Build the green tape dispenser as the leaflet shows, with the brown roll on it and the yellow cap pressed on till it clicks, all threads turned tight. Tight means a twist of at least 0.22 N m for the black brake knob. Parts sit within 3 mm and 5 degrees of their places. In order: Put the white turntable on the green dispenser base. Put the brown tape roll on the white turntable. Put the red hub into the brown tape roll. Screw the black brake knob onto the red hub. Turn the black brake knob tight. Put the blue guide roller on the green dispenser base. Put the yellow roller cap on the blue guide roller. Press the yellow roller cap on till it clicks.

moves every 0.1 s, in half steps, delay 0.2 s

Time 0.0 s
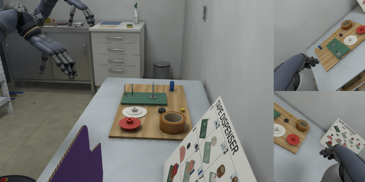C523 R432564443500600500598500481096t515488623i521606624m504606625r487607622l472604602e376543378 L425542574500600500402500519096t515512623i521394624m504394625r487393622l472396602e350543614

hold
B504500497
B515500489
B529499479
R509506495 L512504495 B542499469
L515504492 B552498463
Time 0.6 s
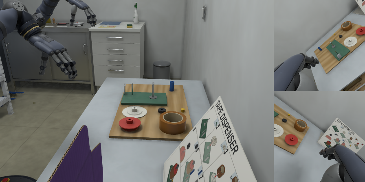C523 R433563440501600500598499479096t515488623i521606624m504606625r487607622l472604602e377543377 L429541571501600500402501521096t515512623i521394624m504394625r487393622l472396602e354543613

B559498458
B561498457
B558498458
B551498462
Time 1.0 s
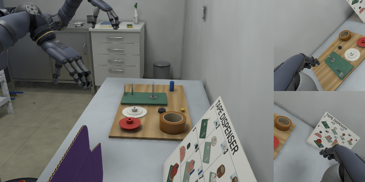C523 R451564419500600500595500468096t515488623i521606624m504606625r487607622l472604602e386543364 L463542550500600500405500532096t515512623i521394624m504394625r487393622l472396602e388543602

B542499470
B530499480
B515500489
R494494505 L491498508
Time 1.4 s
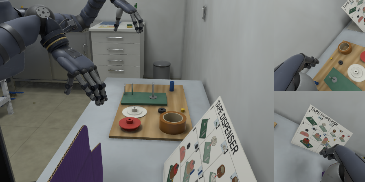C523 R465565397500600500591501458096t515488623i521606624m504606625r487607622l472604602e394543348 L491542526500600500409499542096t515512623i521394624m504394625r487393622l472396602e427542584

R493494507
hold
hold
hold
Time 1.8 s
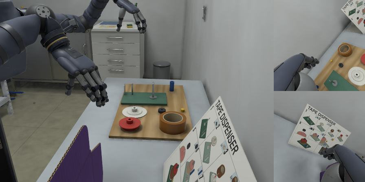C523 R464564397500600500590500457096t515488623i521606624m504606625r487607622l472604602e395543348 L490542526500600500410500543096t515512623i521394624m504394625r487393622l472396602e428543583

hold
L497498500
hold
hold
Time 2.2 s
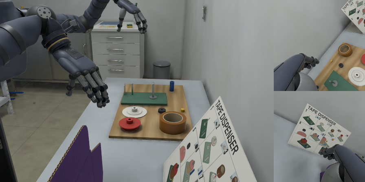C523 R465564397500600500590500457096t515488623i521606624m504606625r487607622l472604602e395543348 L491542525500600500410500543096t515512623i521394624m504394625r487393622l472396602e428543583

hold
R501508499e500506500 L501506499e500506500
R500520500e500520500 L500520500e500520500
R499536501e500536500 L499536501e500538500
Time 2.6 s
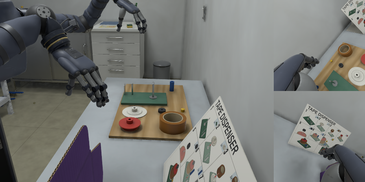C523 R465564397500600500590500457096t515488623i521606624m504606625r487607622l472604602e395543348 L491542525500600500410500543096t515512623i521394624m504394625r487393622l472396602e428543583

R500548500e499546499 L500548500e500550500
R500554500e497550500 L500554500e499554499
R500546500e497544500 L500548500e499546499
R500536500e500536500 L499536499e500536500
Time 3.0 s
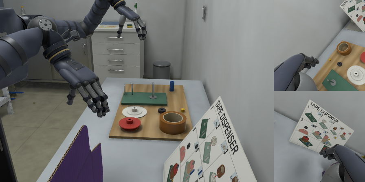C523 R465573397500600500590500457096t515488623i521606624m504606625r487607622l472604602e395550348 L491551525500600500410500543096t515512623i521394624m504394625r487393622l472396602e428550583

R499532499e501534499 L499530499e501530501
R499524499e503530500 L500522500e501522501
L500510500
hold
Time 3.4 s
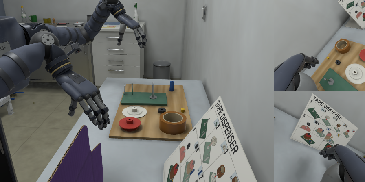C523 R465581397500600500590500457096t515488623i521606624m504606625r487607622l472604602e394559348 L491559525500600500410500543096t515512623i521394624m504394625r487393622l472396602e428559583

R499498501
hold
hold
L502516490500496500500t500494501i500506501m500507500r500507500l500505503
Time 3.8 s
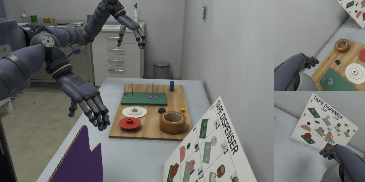C523 R465581397500600500590500457096t515488623i521606624m504606625r487607622l472604602e395561348 L491559525500600500410500543096t515512623i521394624m504394625r487393622l472396602e428560583

L504532478500492500500t500489501i500512501m500512500r500512500l500509505
L507552462500486500500t500488501i500513501m500512500r500512500
L509566452500478500500t500487500i500512500m500512500r500512500l501510504
L509574447500472500500t500488500i500511500m500512500r500512500l501510503
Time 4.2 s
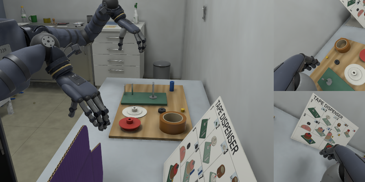C523 R465582397500600500590500457096t515488623i521606624m504606625r487607622l472604602e395561348 L492564522500600500408500539086t515504624i521404626m504402625r487402622l472402606e428561583

L509576447500468500500t500488500i500511500m500512500r500512500l501509502
L510576451499466499500t500494500i500505500r500507500e513360491
L507576457499464499500t500489500i500504500m500502500r500505500l500505500e528346468
L505580461499466499500t500499500i500503500m500503500r500503500l500503500
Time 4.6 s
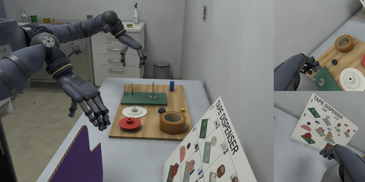C523 R465582397500600500590500457096t515488623i521606624m504606625r487607622l472604602e395561348 L494580511499600501402499518057t515490624i521417626m504417625r488416622l473414609e429550584

L507584462499466499500t500497500i500504500m500504500r500504500l500505500
L506590468499468499500t501490498i500507499m500505499
L505594472499472499500t502474495i500514498m500508499
L504592480499478499500t500495500i500503500m500502500
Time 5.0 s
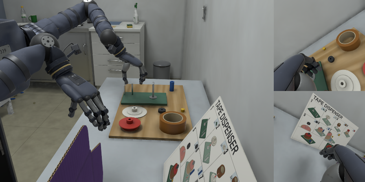C523 R465582397500600500590500457096t515488623i521606624m504606625r487607622l472604602e395561348 L495600502500600501401500490046t515483624i521423625m504422625r488421622l473419609e442520569

L502586487497484500500t499509502i500496501m500499501
L500566494i500492501
L499544499500498500500t499509501m500498500
L500522500
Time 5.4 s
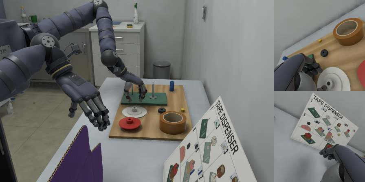C523 R465582397500600500590500457096t515488623i521606624m504606625r487607622l472604602e395561348 L496617499500600500402500478039t515478624i521425625m504424625r488422622l473420609e452522559

hold
hold
hold
L497510500t500495500i500504500m500504500r500504500l500504500
L499522499t501493499i500503500m500501500r500505500l500505500
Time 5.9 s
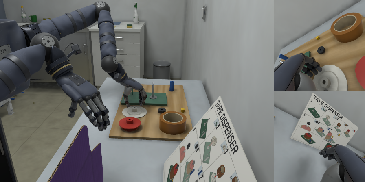C523 R465582397500600500590500457096t515488623i521606624m504606625r487607622l472604602e395561348 L496621499500600500402500478046t515484625i521423625m504423625r488422622l473420609e455524556

L499526499t501480496i500509499m500504499
L500522500t500496499i500502500m500501500e511502485
L500514500t501488497i500508498m500505499e508496488
Lt499510502i500498501m500501501
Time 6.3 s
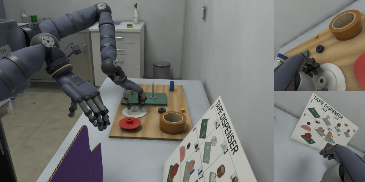C523 R465582397500600500590500457096t515488623i521606624m504606625r487607622l472604602e395561348 L496625499500600500402500478035t515476624i521427625m504425625r488426622l473424609e456526554

Lt500508502
R500500500 Li500496501
Lt500497500i500504500m500504500r500504500l500504500
Lt500489500i500507500m500512500r500512500l500511500
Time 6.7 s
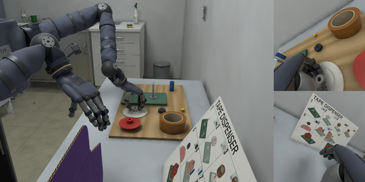C523 R465582397500600500590500457096t515488623i521606624m504606625r487607622l472604602e395561348 L496627499500600500402500478034t515477624i521428626m504427625r488427622l473425609e457526553

Lt500497500i500502500m500501500r500507500l500506500
Lt501490498i500506499m500502499r500506500l500506500
Lt502481494i500511497m500504498r500504500l500504500
Lt502474491i499515496m500509498r500503500
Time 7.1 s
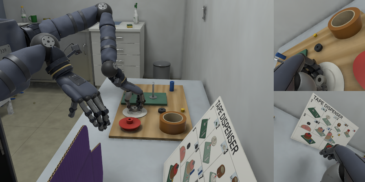C523 R465582397500600500590500457096t515488623i521606624m504606625r487607622l472604602e395561348 L496627499500600500402500478024t515472625i521433626m504433626r488435622l473433609e457526553

Li499513496m500508498r500503500l500503500
Li499513496m500508497
L499498501m501509497l500501500
L499486501r500501500l500501500
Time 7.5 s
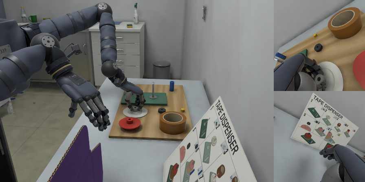C523 R465582397500600500590500457096t515488623i521606624m504606625r487607622l472604602e395561348 L496627499500600500402500478016t516466623i521436625m504433625r488439622l473437609e457526553

L501468501
L504444504
L508424512
L517412525
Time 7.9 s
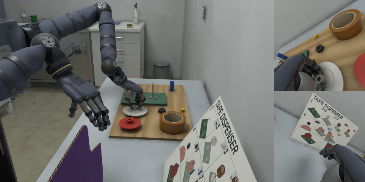C523 R465582397500600500590500457096t515488623i521606624m504606625r487607622l472604602e395561348 L496622499500600500402500478016t516466623i521436625m504433626r488440622l472438609e455523556

L526412538
L538424555500498500500
L548440567
L555460577
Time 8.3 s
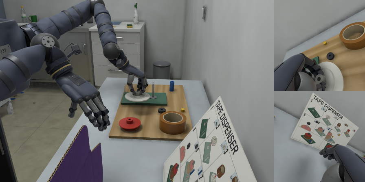C523 R465582397500600500590500457096t515488623i521606624m504606625r487607622l472604602e395561348 L499606504500600500402500478016t516466623i521436625m504433626r488440622l472438609e446519564

L556476581
L556490581
L552502574
L537518550
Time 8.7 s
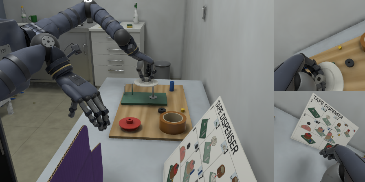C523 R465582397500600500590500457096t515488623i521606624m504606625r487607622l472604602e395561348 L510597520500600500403500477016t516466623i521436625m504433626r488440622l472438609e437523575

L520526525
L508518509
hold
hold
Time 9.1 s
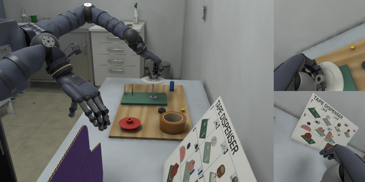C523 R465582397500600500590500457096t515488623i521606624m504606625r487607622l472604602e395561348 L519600532500600500403500477016t516466623i521436625m504433626r488440622l472438609e436528577

hold
hold
hold
L497502497503500497500
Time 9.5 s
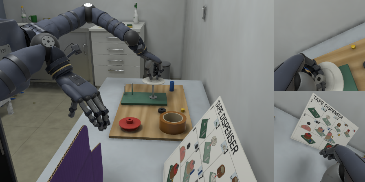C523 R465582397500600500590500457096t515488623i521606624m504606625r487607622l472604602e395561348 L519600532500600500403500477016t516466623i521436625m504433626r488440622l472438609e436528577

L495504497504500496500
L496508498t501481493m500510496
L499510499
L500510500
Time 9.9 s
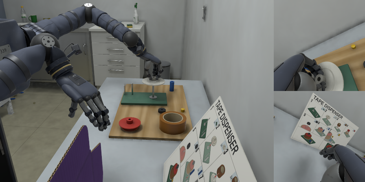C523 R465582397500600500590500457096t515488623i521606624m504606625r487607622l472604602e395561348 L518601532502600502403502477016t516466623i521436625m504433625r488440622l472438609e436528577

L500510500
hold
hold
hold
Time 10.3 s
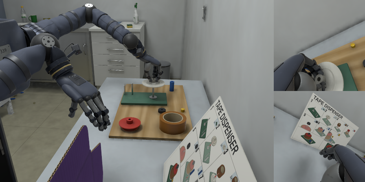C523 R465582397500600500590500457096t515488623i521606624m504606625r487607622l472604602e395561348 L518604531502600502403502477016t516466623i521436625m503434625r488440622l472438609e437528577

hold
L500516500
L500534500
L500546500
L500552500
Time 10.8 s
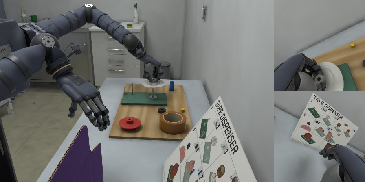C523 R465582397500600500590500457096t515488623i521606624m504606625r487607622l472604602e395561348 L518606532502600502403502477015t516466623i521436625m503434625r488440622l472438609e438529576

L500554500
L500550500
L499538499
L499526499
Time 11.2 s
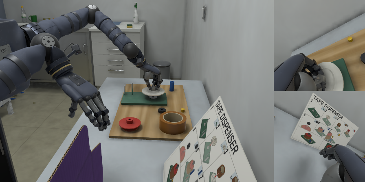C523 R465582397500600500590500457096t515488623i521606624m504606625r487607622l472604602e395561348 L519616532502600502403502477015t516466623i521436625m503434625r488440622l472438609e441530574

L500512500
L499504501
hold
hold
